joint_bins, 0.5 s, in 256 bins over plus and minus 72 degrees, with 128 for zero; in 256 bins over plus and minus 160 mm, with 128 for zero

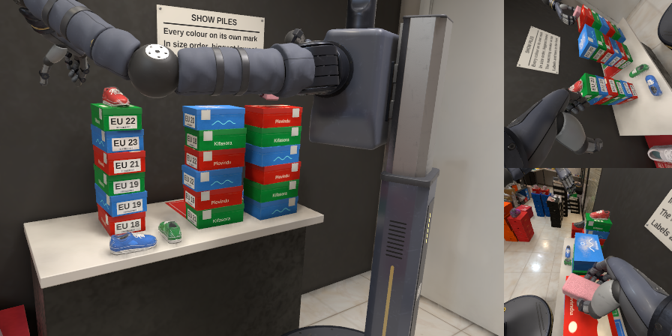R joints 63 64 -37 123 107 -79 24, 396 -171 443, -29 29 -91, 74 67 -2, 38, tips 15 20 124, 20 74 125, 5 74 125, -12 73 122, -28 74 109. L joints 81 59 -42 58 104 -97 -98, 600 460 470, 50 -2 -87, 3 100 0, 68, tips 15 -5 124, 21 -88 125, 4 -88 125, -13 -88 121, -27 -90 109. Torso joints 656. Base. Camera -298 1041 508, 52 -82 -23, -84 -54 4

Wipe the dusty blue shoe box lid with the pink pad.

146 101 110 136 84 122 195 62 128 128 128 128 128 128 128 128 128 128 128 128 128 128 128 128 128 128 128 128 128 128 181 128 128 128 128 128 128 128 128 128 128 128 128 128 128 128 128 128 128 128
